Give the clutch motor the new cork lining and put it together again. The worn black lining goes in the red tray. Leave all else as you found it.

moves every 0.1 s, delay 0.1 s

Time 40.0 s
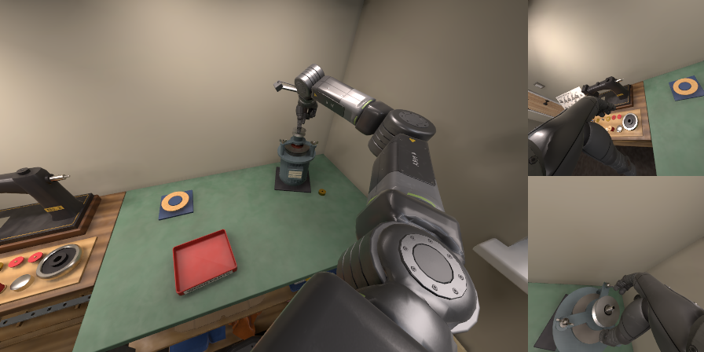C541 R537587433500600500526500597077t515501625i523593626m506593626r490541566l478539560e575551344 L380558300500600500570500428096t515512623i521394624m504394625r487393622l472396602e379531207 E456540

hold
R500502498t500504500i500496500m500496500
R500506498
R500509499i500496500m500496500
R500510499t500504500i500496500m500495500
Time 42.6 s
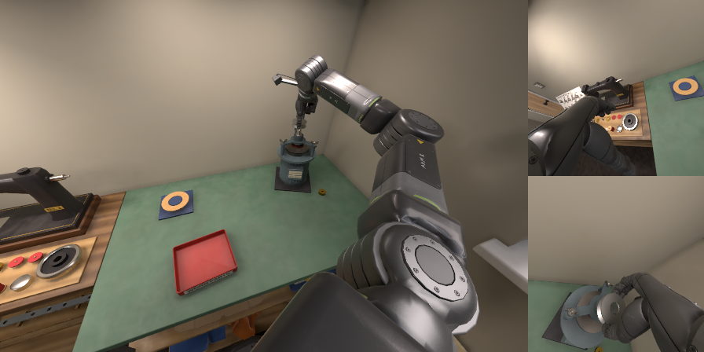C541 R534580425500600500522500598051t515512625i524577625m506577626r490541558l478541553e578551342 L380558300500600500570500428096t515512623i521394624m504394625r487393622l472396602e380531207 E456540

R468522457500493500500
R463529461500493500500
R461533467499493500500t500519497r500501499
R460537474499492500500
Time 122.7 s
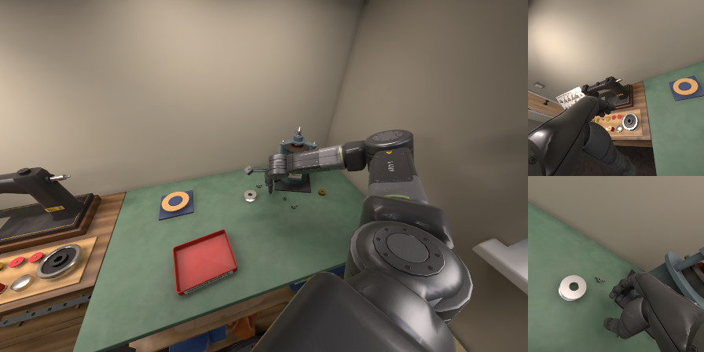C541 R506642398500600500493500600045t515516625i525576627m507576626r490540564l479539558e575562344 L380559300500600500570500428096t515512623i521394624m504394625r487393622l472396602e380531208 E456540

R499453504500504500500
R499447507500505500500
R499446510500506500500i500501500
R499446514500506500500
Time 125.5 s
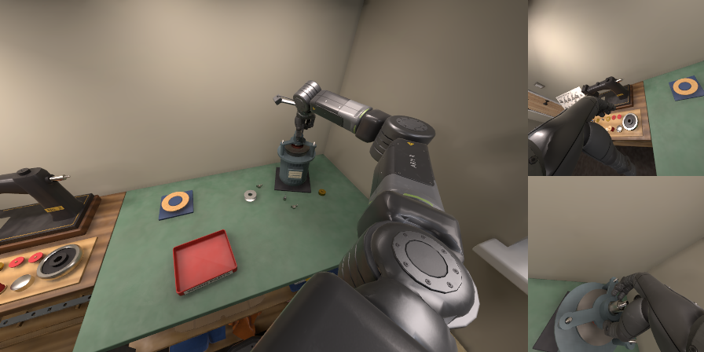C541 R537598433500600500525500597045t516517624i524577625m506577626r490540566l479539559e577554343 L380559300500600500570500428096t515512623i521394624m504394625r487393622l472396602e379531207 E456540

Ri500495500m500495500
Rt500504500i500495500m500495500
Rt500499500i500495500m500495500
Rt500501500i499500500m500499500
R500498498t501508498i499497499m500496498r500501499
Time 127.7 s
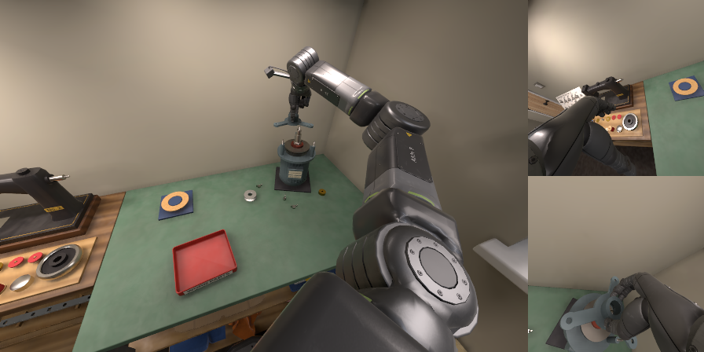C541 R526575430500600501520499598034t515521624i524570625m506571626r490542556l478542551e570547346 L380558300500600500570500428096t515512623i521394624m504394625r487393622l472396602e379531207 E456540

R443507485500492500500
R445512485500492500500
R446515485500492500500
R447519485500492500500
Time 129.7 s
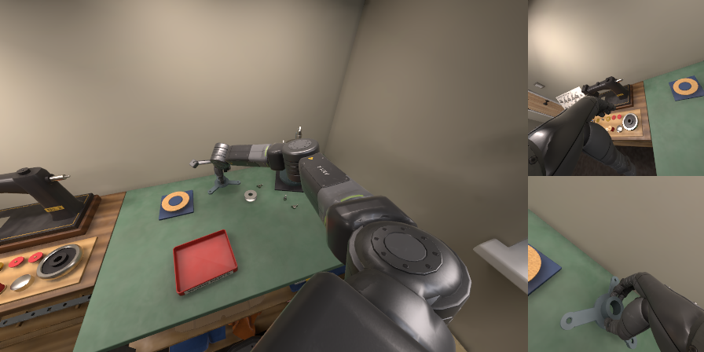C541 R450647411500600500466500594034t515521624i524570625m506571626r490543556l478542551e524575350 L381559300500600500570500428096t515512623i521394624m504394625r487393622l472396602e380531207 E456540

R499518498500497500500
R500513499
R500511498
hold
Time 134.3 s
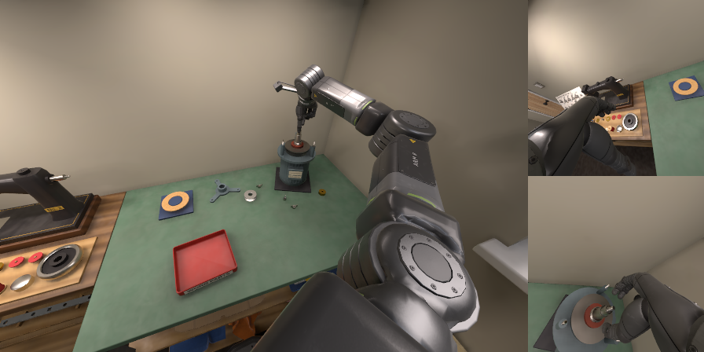C541 R537587433500600500525500597052t515513625i523580625m506580626r490540566l478539559e576552344 L380559300500600500570500428096t515512623i521394624m504394625r487393622l472396602e379531207 E456540

R500513499t500504500i500495500m500494500
R500514498t500504500i500495500m500494500
R500513498t500504500i500495500m500494500
R500513498t500505500i500495500m500494500
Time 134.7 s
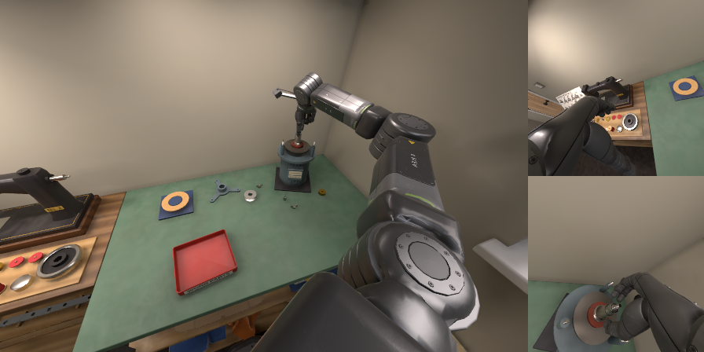C541 R537593433500600500525500597039t515519625i523573626m506572626r490540566l478539559e576553344 L380559300500600500570500428096t515512623i521394624m504394625r487393622l472396602e379531207 E456540

R500511499t500505500i500495500m500494500
R500509498t500505500i500495500m500494500
R500506499t500505500i500495500m500494500
Rt500505500i500495500m500494500
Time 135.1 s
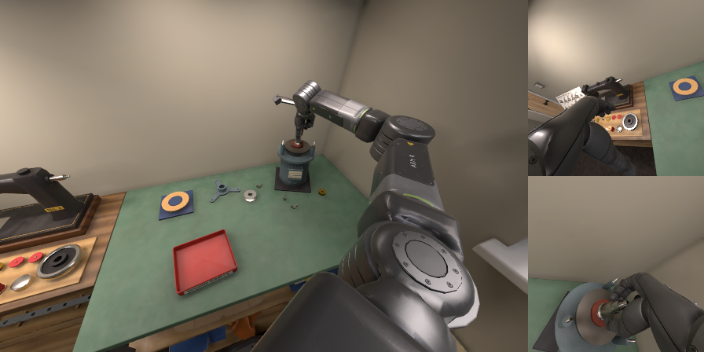C541 R537598433500600500525500597027t515524625i523567626m506564626r490540566l478539559e577554343 L380558300500600500570500428096t515512623i521394624m504394625r487393622l472396602e379531207 E456540

Rt500505500i500494500m500499499
Rt500501500i500494500
Ri500494500
Rt500508498i500497499m500494499
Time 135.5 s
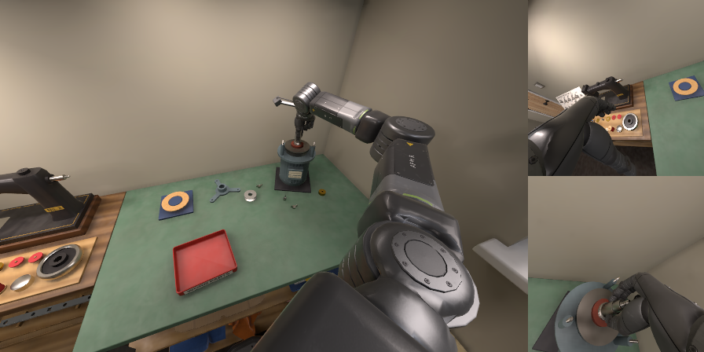C541 R537599433500600500525500597020t515527625i524562626m506562626r490540566l478539559e577554343 L380558300500600500570500428096t515512623i521394624m504394625r487393622l472396602e379531207 E456540

Rt501518495i499493497m500490497r500500497l501500498
Rt502522493i498492496m500489496
Rr500500497l501501497
Ri498491497m499489495r500500497l501500497
Rm499488495r500500497
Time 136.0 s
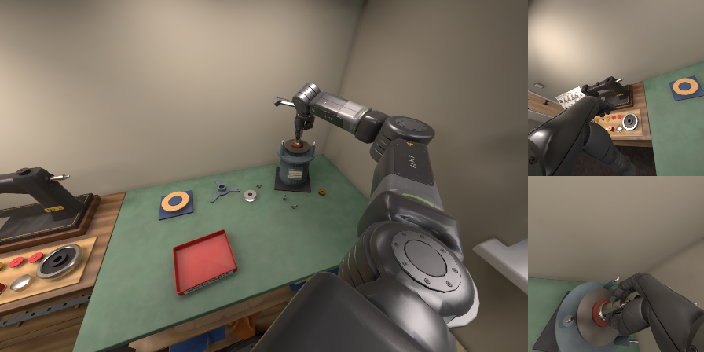C541 R537599433500600500525500597016t515529624i523560625m507561626r490540563l479540557e577554343 L380559300500600500570500428096t515512623i521394624m504394625r487393622l472396602e379531207 E456540

Rt502521493r500500497l500500498
hold
Rt502522493i499490496r500500497l500500498
Rl500501498
R500497498t502523492m499487494r500501497l500501498
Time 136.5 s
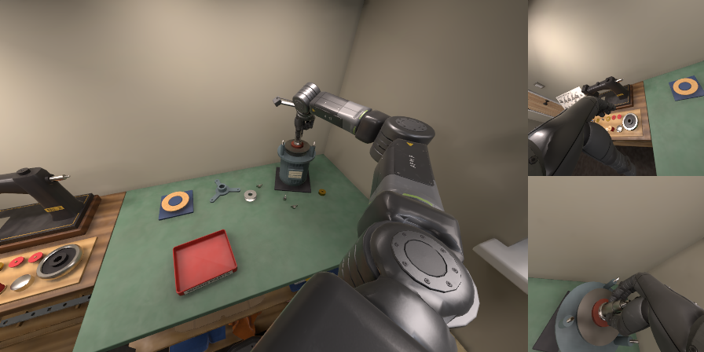C541 R537599433500600500525500597016t515529624i524560625m506561626r490540559l479539554e577554343 L380559300500600500570500428096t515512623i521394624m504394625r487393622l472396602e379531207 E456540

R500495498i498490496
R500493498t502524491l500501499
R500492498t502525491i497489496m500486494r499501499l500501499
R500492498t502527490i497488496m500485494
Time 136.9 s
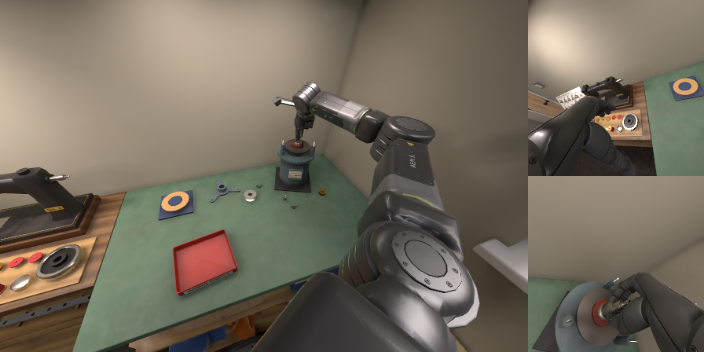C541 R537598432501600500525500597016t516530624i524560625m505561626r490541557l478541552e577554343 L380559300500600500570500428096t515512623i521394624m504394625r487393622l472396602e379531207 E456540

Rm500485493r500502499
hold
Ri498487495r500502499
hold
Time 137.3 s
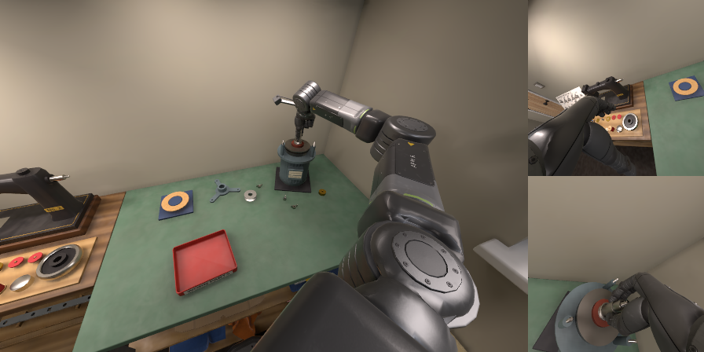C541 R537598432501600500525500597016t516530624i523560625m506560626r490543556l478541551e577554343 L380558300500600500570500428096t515512623i521394624m504394625r487393622l472396602e379531207 E456540

R500492498
R500485498
R500476498
R500469498
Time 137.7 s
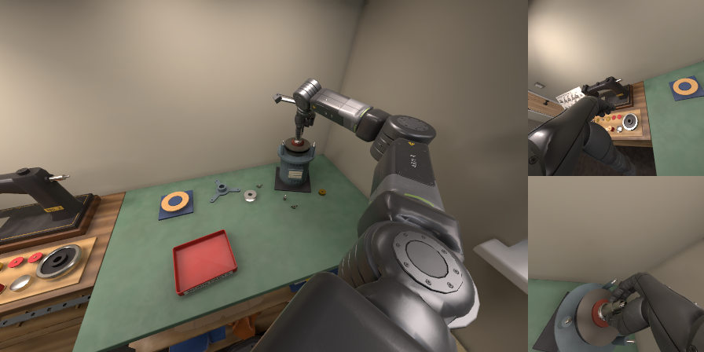C542 R537595432500600500525500597015t516530624i524559625m506560626r490543556l478542551e577554343 L380558300500600500570500428096t515512623i521394624m504394625r487393622l472396602e379531207 E456540

R500463498
R500461498
R500462497
R500464497
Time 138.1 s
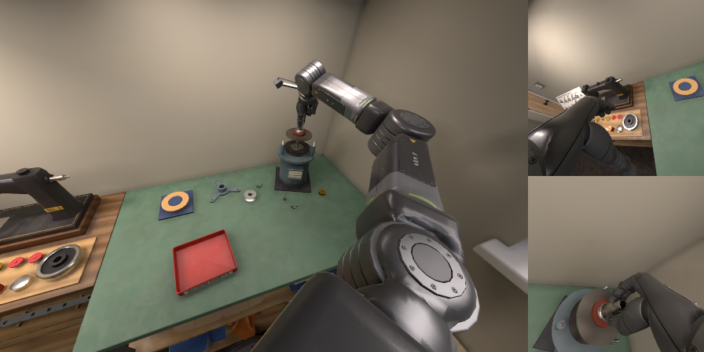C541 R537581432500600500525500597015t516530624i524559625m506560626r490543556l478542551e575550344 L380558300500600500570500428096t515512623i521394624m504394625r487393622l472396602e379531207 E456540

R499463496e492487503
R498459495500499500500
R495462489500498500500
R492471481500497500500
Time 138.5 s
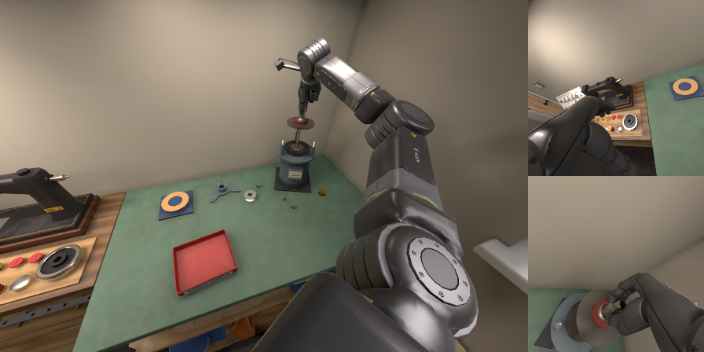C541 R537569432500600500524500597015t516530624i524559625m506560626r490543556l478542551e573547344 L380559300500600500570500428096t515512623i521394624m504394625r487393622l472396602e379531207 E456540

R489486470500497500500
R486501461500496500500
R484516456500496500500
R483527454500496500500
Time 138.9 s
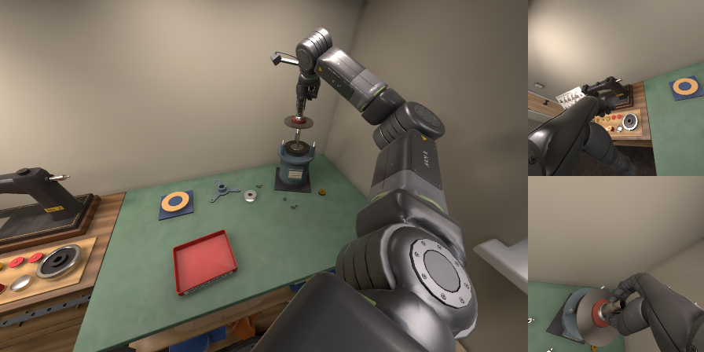C541 R532567418500600501519499598015t515530624i524559625m506560626r490543556l478542551e579548341 L380559300500600500570500428096t515512623i521394624m504394625r487393622l472396602e379531207 E456540

R483534455499496500500
R483539456499495500500
R484540459499495500500
R485542460499495500500
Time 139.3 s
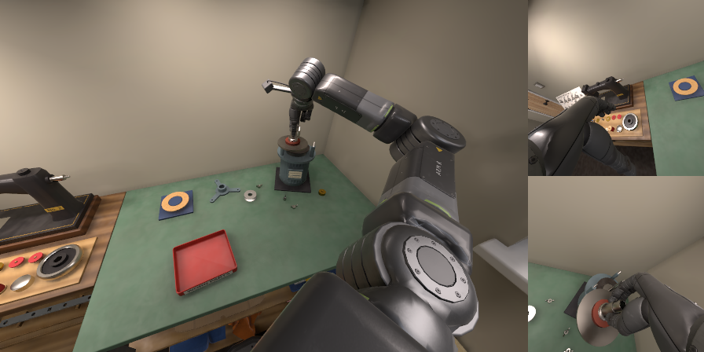C541 R526581403501600501514499599015t516530624i524559625m506560626r490543556l478542551e586552337 L380559300500600500570500428096t515512623i521394624m504394625r487393622l472396602e379531207 E456540

R486542462499495501500
R487544463500495501500
R488545465500495500500
R488546466500496500500
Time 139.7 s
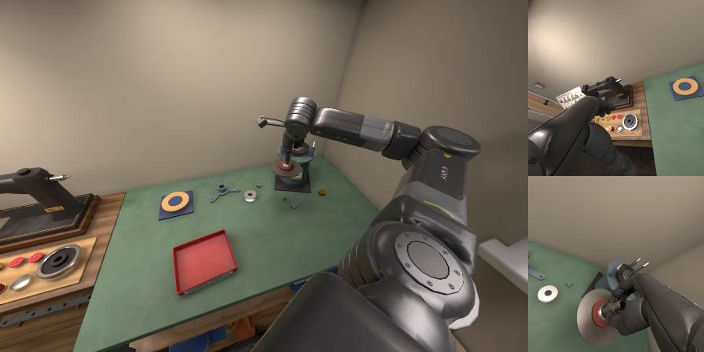C541 R520599389500600501507499600015t516530624i524559625m506560626r490543556l478542551e591555333 L380559300500600500570500428096t515512623i521394624m504394625r487393622l472396602e379531207 E456540

R488546468500496500500
R488548470499495500500
R489549473499495500500
R491551475500495500500
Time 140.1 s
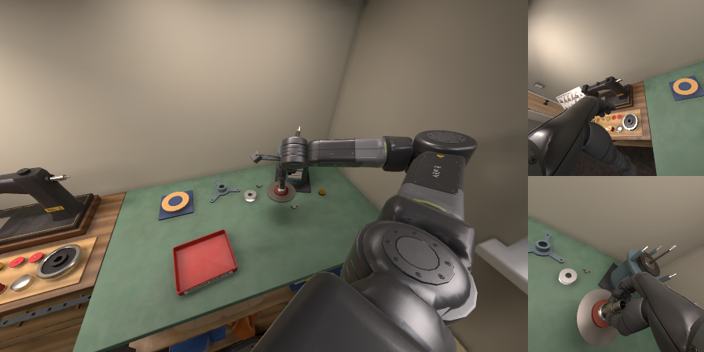C541 R516619377501600500501500600015t516530624i524559625m506560626r490543556l478542551e592557333 L380559300500600500570500428096t515512623i521394624m504394625r487393622l472396602e379531207 E456540

R493550478500496500500
R494548482500496500500
R496541488500496501500e486506511
R498530493
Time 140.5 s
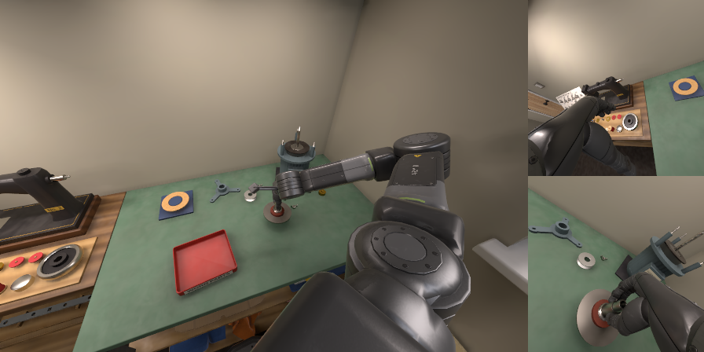C541 R513640369501600500495500600015t516530624i524559625m506560626r490543556l478542551e587560336 L380559300500600500570500428096t515512623i521394624m504394625r487393622l472396602e379531208 E456540

R499519497
R500514498500499500500
R500509498
hold
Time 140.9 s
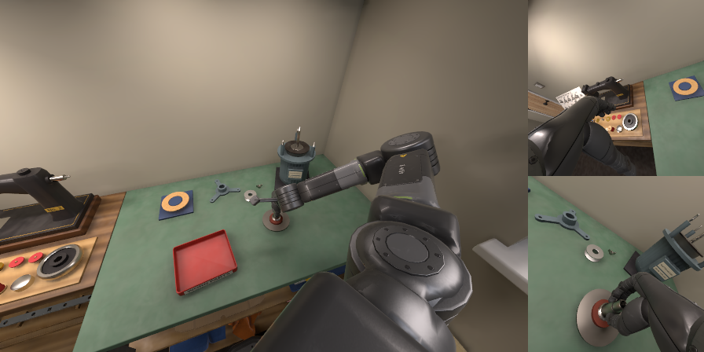C541 R513650368500600500493500600015t515530624i524559625m506560626r490543556l478542551e583561339 L380559300500600500570500428096t515512623i521394624m504394625r487393622l472396602e379531207 E456540

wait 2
R500500499t500521493i498491497m500489495
R500499499t500507498i499497499m500496498
Rt500499500i500501500m500501500
Rt500499500i500501500m500501500
Rt500499500i500502500m500502500
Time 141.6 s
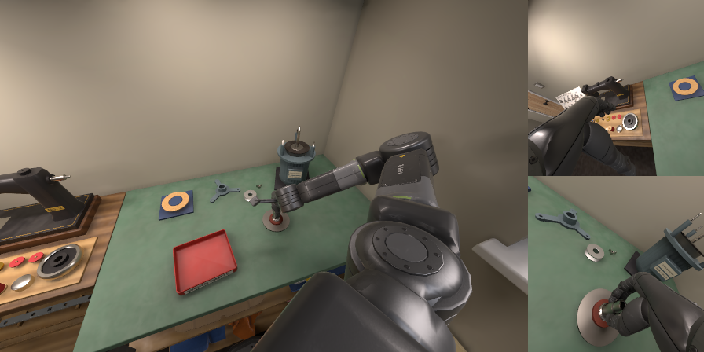C541 R513650369500600500493500600018t515528625i523560625m506561626r490543556l478542551e583562340 L380559300500600500570500428096t515512623i521394624m504394625r487393622l472396602e379531208 E456540

R500498499t500498500i500502500m500502500
R500490499t500495500i500507500m500507500r500499501l500499501
R500480499t500490499i500512500m500511499r500499502l500499504
R500472499t500487499i500516500m500515499r500498506l500499503
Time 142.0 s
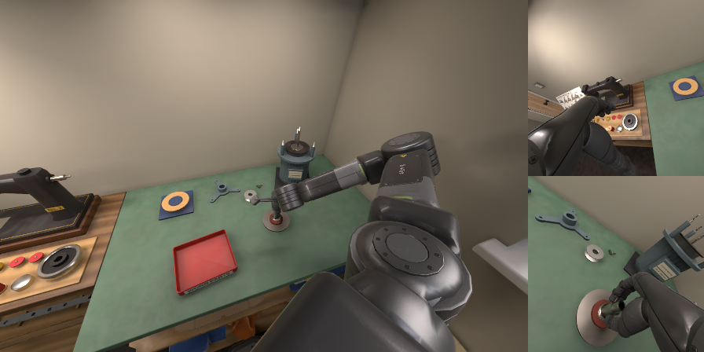C541 R513648369500600500493500600027t515524625i524565625m506566626r490543556l478541552e583561339 L380559300500600500570500428096t515512623i521394624m504394625r487393622l472396602e380531208 E456540

R500467499501501500500t500491500r500499504l501499506
R501462501501504501500i500507500r500498506l501499504
R502455505502508503500r500499505l501499504
R505450512502510505500l500500502
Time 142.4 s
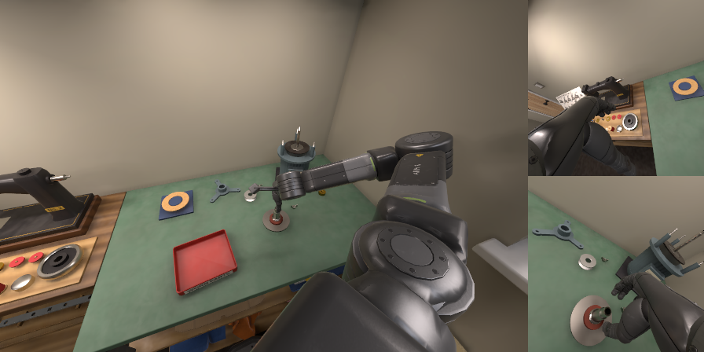C541 R513635369499600501496499600051t515513624i524579625m506579625r490540563l479539557e588559336 L380559300500600500570500428096t515512623i521394624m504394625r487393622l472396602e379531208 E456540

R508447518503512506500
R510447524503512506500r500500501l500500501
R511450529503512506500
R512452533503512506500
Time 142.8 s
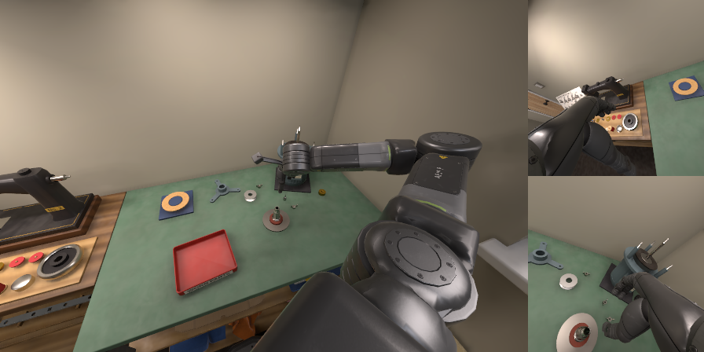C541 R516614378491599506513496599051t515513625i524579625m506579625r490540565l478539559e593557332 L380559300500600500570500428096t515512623i521394624m504394625r487393622l472396602e379531208 E456540

R513455535503513506500
R514456538503513506500
R515459540503513506500
R515460541504512506500
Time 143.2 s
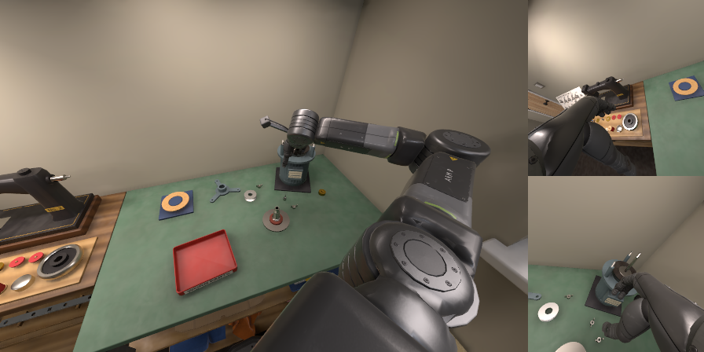C541 R521597393484598511530494595051t515513625i524579625m506579625r490540566l478539560e594556331 L380559300500600500570500428096t515512623i521394624m504394625r487393622l472396602e379531208 E456540

R515463542504512506500
R516465544503512506500
R517468546503513506500
R517471548504513506500
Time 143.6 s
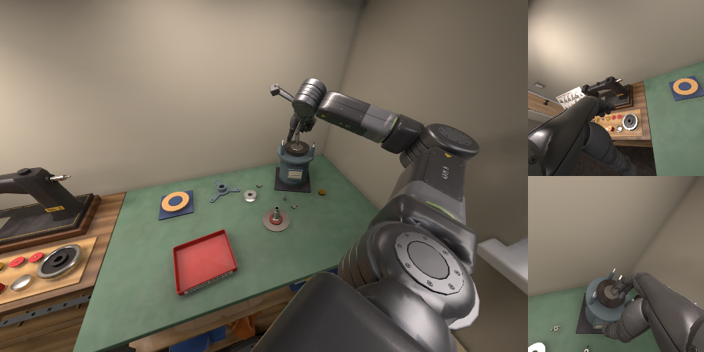C541 R527583411478596518546494589051t515513625i524579625m506579625r490540566l478539560e590555334 L380559300500600500570500428096t515512623i521394624m504394625r487393622l472396602e379531208 E456540

R517477548504512505500e482492514 Le500501500
R516486545504511505500
R515496538503510504500
R510508525503508503500
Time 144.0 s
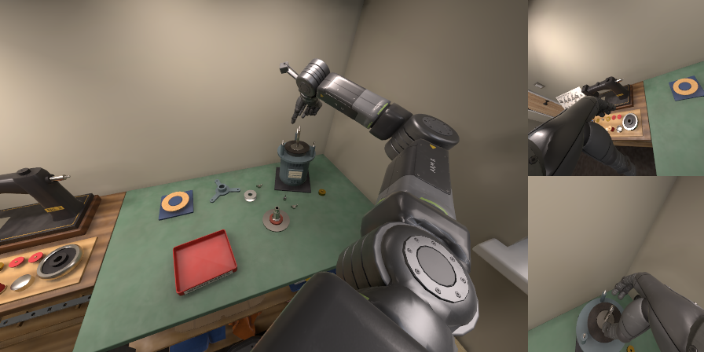C541 R534575429474593525560495580051t515513625i524579625m506579625r490540566l478539560e583552339 L380559300500600500570500428096t515512623i521394624m504394625r487393622l472396602e379531208 E456540

R505513513502506502500
R502510504
hold
hold
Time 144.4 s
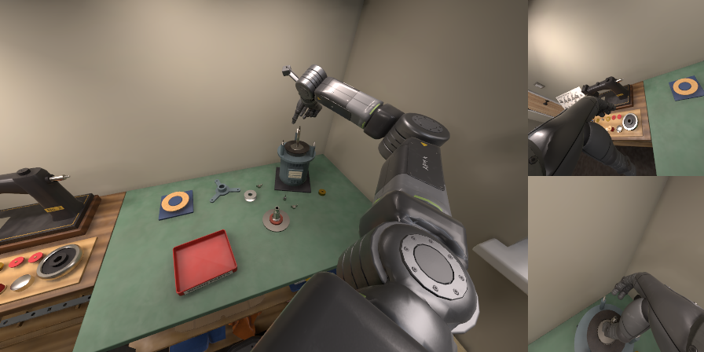C541 R536579435474592528565495576051t515513625i524579625m506579625r490540566l478539560e580552341 L380559300500600500570500428096t515512623i521394624m504394625r487393622l472396602e379531207 E456540

hold
hold
R500499499t500499500i500503500m501501500
Rt500487501i500516498m500509500r500500504l501500501
Rt498470496i499534492m500526496r498509529l501499514
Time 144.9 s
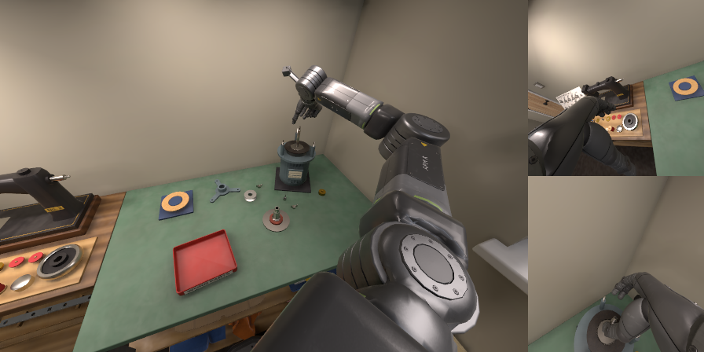C541 R536580435474592529565495576053t515513625i524581625m506580625r490540566l478539560e581552341 L380559300500600500570500428096t515512623i521394624m504394625r487393622l472396602e379531208 E456540

Rt499459487i498543484m498537491r496544548l497520540
Rt499463482i497534484m498541484r495579538l492562539
Ri498519488r496579512l489584510
Rt501490491m499514491r502551491l491565487
